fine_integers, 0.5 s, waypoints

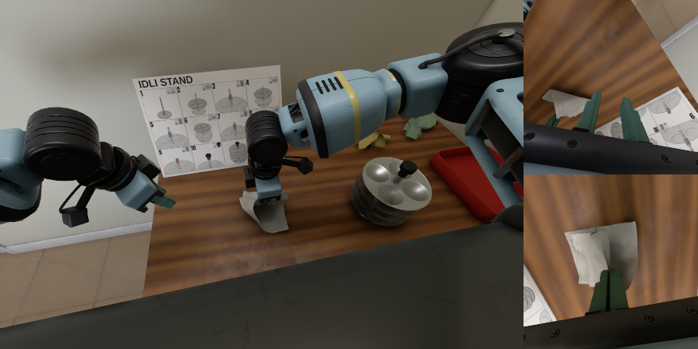R 417 -73 104, 0 0 -100, -100 0 0, 2. L 419 150 173, 15 -21 -97, 83 56 1, 29. Base. Camera 156 -14 562, 58 -12 -80, -20 -98 0
41655,-7328,10360,22196,-22229,11,188,41896,15036,17338,13668,25596,-1742,2923,0,0,0

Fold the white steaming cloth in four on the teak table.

43346,-8481,16100,21747,-22662,-7,0,41893,15036,17352,13667,25596,-1741,2923,0,0,0
